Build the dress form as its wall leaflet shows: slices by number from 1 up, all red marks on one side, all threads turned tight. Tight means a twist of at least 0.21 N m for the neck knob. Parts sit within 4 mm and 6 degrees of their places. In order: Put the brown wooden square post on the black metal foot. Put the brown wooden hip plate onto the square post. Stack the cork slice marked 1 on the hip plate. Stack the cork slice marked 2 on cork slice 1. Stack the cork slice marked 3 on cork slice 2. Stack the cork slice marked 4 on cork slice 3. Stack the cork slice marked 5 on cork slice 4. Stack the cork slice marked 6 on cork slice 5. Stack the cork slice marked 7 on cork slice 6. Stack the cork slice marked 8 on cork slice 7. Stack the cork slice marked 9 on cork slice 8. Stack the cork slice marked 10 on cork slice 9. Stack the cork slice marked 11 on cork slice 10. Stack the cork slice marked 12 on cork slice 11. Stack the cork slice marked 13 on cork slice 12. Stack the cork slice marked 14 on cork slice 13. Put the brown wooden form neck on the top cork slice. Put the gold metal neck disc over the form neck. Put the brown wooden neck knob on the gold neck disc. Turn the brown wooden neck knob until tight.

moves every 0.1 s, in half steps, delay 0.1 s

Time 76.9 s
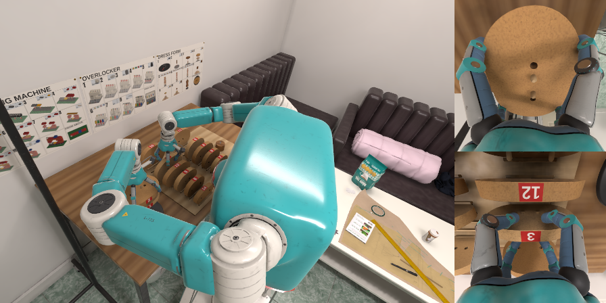C540 R456699463499600500402499482051t500468623i532500623m500532623r468500623e524642488 L438687401502600500599498516126t500580617i577500619m500425620r422500618e449623330

L500500498
L500504500
L502506500
L502504500
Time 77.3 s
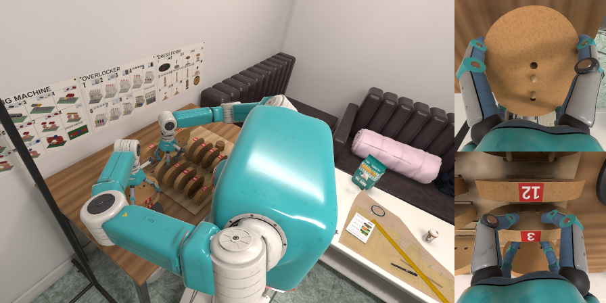C540 R456699463499600500402499482051t500468623i532500623m500532623r468500623e524642488 L437688401502600500599498516126t500581618i577500619m500425620r422500618e449623330

L502504500
hold
L504506499
hold
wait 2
